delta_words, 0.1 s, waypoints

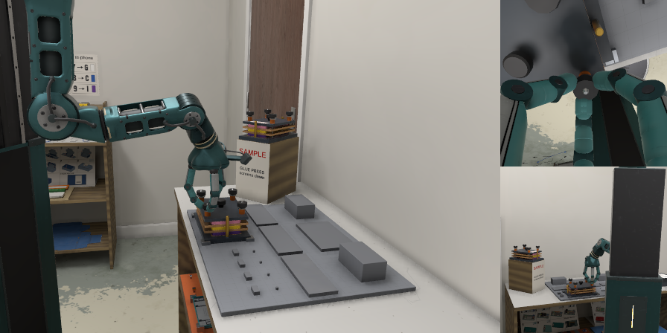R -95 326 929, -1 100 0, -58 -1 -82, 18, tips 0 -17 152, 17 10 152, -14 8 151. Base. Camera 425, 1 24 97, 100 -3 0

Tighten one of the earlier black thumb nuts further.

R near 3 cw 18 tipright 1 close 14t500522487i471483480m526485482 B500500500
